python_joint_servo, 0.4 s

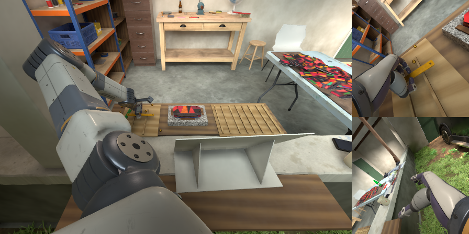R joints -8 33 24 139 -141 58 -92, 496 -313 282, 69 66 -30, 69 -72 -1, 96, tips 15 -12 123, 21 106 124, 4 106 125, -13 107 122, -28 104 102. L joints 50 109 -103 85 49 -18 86, 225 782 23, 0 0 -100, -46 -89 0, 6, tips 18 -32 107, 18 -60 109, 6 -45 63, -10 -43 56, -22 -42 51. Torso joints 636. Base. Head 62 41. Camera 89 75 618, 35 67 -66, 89 -46 0
right.servo_j([-0.145, 0.577, 0.420, 2.423, -2.467, 1.007, -1.612])
right.gripper.move(0.096)
right.move_thumb(0.015, -0.012, 0.123)
right.move_index(0.021, 0.106, 0.124)
right.move_middle(0.004, 0.106, 0.125)
right.move_ring(-0.013, 0.107, 0.122)
right.move_little(-0.028, 0.104, 0.102)
left.servo_j([0.868, 1.897, -1.799, 1.491, 0.849, -0.309, 1.506])
left.gripper.move(0.006)
left.move_thumb(0.018, -0.032, 0.107)
left.move_index(0.018, -0.060, 0.109)
left.move_middle(0.006, -0.045, 0.063)
left.move_ring(-0.010, -0.043, 0.056)
left.move_little(-0.022, -0.042, 0.051)
torso.move(0.636)
base.move(0.000, 0.000, 0.000)
head.move(1.090, 0.722)

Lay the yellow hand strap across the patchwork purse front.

left.servo_j([0.850, 1.875, -1.575, 1.603, 0.918, -0.551, 1.435])
left.gripper.move(0.000)
left.move_thumb(0.018, -0.034, 0.104)
left.move_index(0.020, -0.053, 0.105)
left.move_middle(0.006, -0.044, 0.063)
left.move_little(-0.022, -0.042, 0.050)
